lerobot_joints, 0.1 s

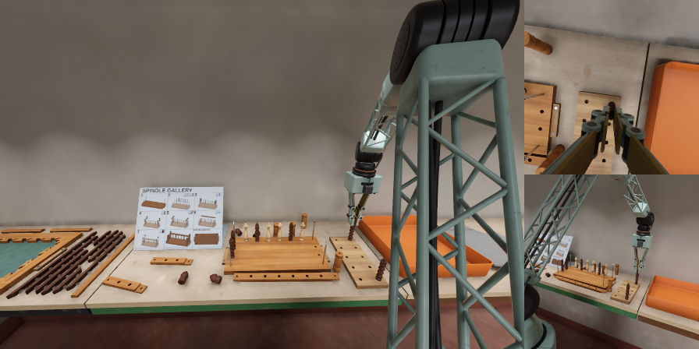R joints 42 29 101 0 50 -22, 580 -496 983, 0 0 -100, -33 -94 0, 9. Torso joints 11. Base. Head -21 20. Camera 67 177 1482, 88 -34 -34, -36 -93 0
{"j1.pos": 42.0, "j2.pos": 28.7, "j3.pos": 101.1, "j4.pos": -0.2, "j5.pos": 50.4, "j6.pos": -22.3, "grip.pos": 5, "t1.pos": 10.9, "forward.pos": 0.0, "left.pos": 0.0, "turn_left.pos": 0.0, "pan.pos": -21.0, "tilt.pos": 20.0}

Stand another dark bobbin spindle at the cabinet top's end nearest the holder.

{"j1.pos": 42.0, "j2.pos": 28.4, "j3.pos": 100.9, "j4.pos": -0.2, "j5.pos": 50.8, "j6.pos": -22.3, "grip.pos": 0, "t1.pos": 10.9, "forward.pos": 0.0, "left.pos": 0.0, "turn_left.pos": 0.0, "pan.pos": -21.0, "tilt.pos": 20.0}
